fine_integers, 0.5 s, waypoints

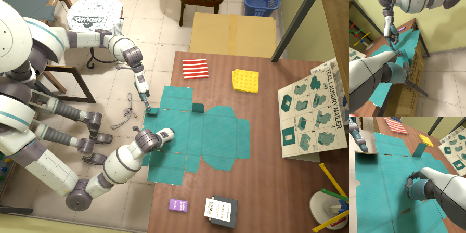R 708 -113 787, -11 -10 -99, 70 70 -15, 0, tips 44 96 117, 40 137 150, 8 50 80. L 551 168 792, 1 -2 -100, -56 83 -2, 0, tips 44 -96 117, 38 -174 123, 8 -50 80. Base. Camera 849 -447 1881, -8 41 -91, 99 12 -3
70758,-11334,78717,-11803,-28332,2139,0,4421,9586,11673,4024,13669,14982,783,4992,8042,55141,16817,79234,-9127,30002,-347,0,4397,-9585,11700,3817,-17440,12257,778,-5034,8048,0,0,0

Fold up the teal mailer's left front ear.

70574,-11532,77830,-11730,-28144,2788,0,4477,9594,11752,3950,12963,15256,750,4947,8073,55136,14988,78468,-9145,30209,435,0,4389,-9590,11689,3195,-16735,13070,775,-5036,8039,-10,5,3
